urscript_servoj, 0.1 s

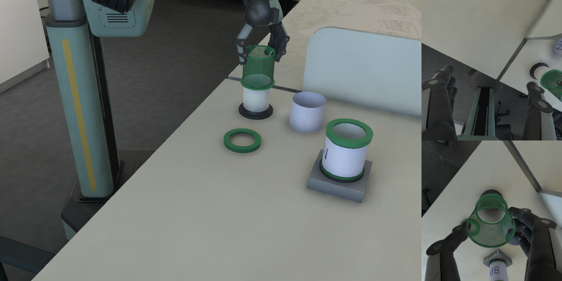R joints -23 136 32 125 -64 33 128, 431 -296 164, -1 0 -100, 89 45 -1, 74, tips 0 -48 145, 23 38 146, 0 44 146, -23 38 146. L joints 136 1 -111 88 -71 47 -94, 483 -47 235, 0 0 -100, 0 -100 0, 126, tips 0 76 145, 23 -74 147, 0 -74 147, -23 -74 147. Torso joints 555. Camera 306 -1345 622, 0 82 -57, 100 0 0
servoj([-0.4059, 2.3766, 0.5653, 2.1736, -1.1160, 0.5842, 2.2355]) # right
rq_move(105) # right
set_thumb([0.000, -0.048, 0.145]) # right
set_index([0.023, 0.038, 0.146]) # right
set_middle([0.000, 0.044, 0.146]) # right
set_ring([-0.023, 0.038, 0.146]) # right
servoj([2.3737, 0.0103, -1.9435, 1.5364, -1.2435, 0.8138, -1.6330]) # left
rq_move(0) # left
set_thumb([0.000, 0.076, 0.145]) # left
set_index([0.023, -0.074, 0.147]) # left
set_middle([0.000, -0.074, 0.147]) # left
set_ring([-0.023, -0.074, 0.147]) # left
set_torso([0.555])

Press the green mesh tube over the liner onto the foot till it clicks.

servoj([-0.4170, 2.3732, 0.5624, 2.1803, -1.1086, 0.5686, 2.2412]) # right
rq_move(135) # right
set_thumb([0.000, -0.015, 0.139]) # right
set_index([0.023, 0.022, 0.144]) # right
set_middle([0.000, 0.019, 0.143]) # right
set_ring([-0.023, 0.021, 0.144]) # right
servoj([2.3737, 0.0097, -1.9439, 1.5354, -1.2436, 0.8142, -1.6335]) # left
